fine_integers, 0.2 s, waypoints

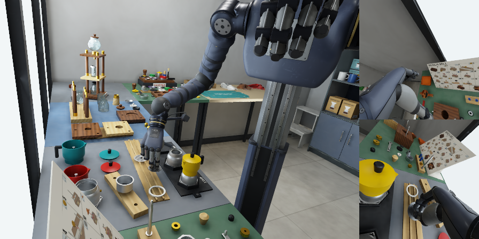R 305 -330 67, 0 0 -100, 92 40 0, 3, tips 15 38 124, 24 56 126, 7 55 125, -10 40 61, -21 40 55. L 631 39 536, 0 0 -100, -100 0 0, 96, tips 15 12 123, 21 -106 124, 4 -106 125, -13 -107 122, -28 -104 102. Base. Camera 949 86 538, -83 -43 -35, -50 86 11
30509,-32953,6659,17183,26273,-12,294,1524,3768,12441,2424,5610,12563,652,5513,12547,-953,3999,6124,-2085,3997,5516,63140,3915,53563,22215,-22193,-32,9600,1510,1199,12309,2107,-10567,12423,401,-10621,12529,-1251,-10688,12155,-2812,-10439,10221,0,0,0

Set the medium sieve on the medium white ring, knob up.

25861,-32488,8995,17247,26241,3,0,1613,4933,12053,2285,5030,12370,626,4892,12239,-955,3997,5916,-2084,3988,5341,63015,3938,53619,22219,-22198,-20,9600,1510,1198,12309,2107,-10567,12423,401,-10621,12529,-1251,-10688,12155,-2812,-10439,10221,8,-4,-1
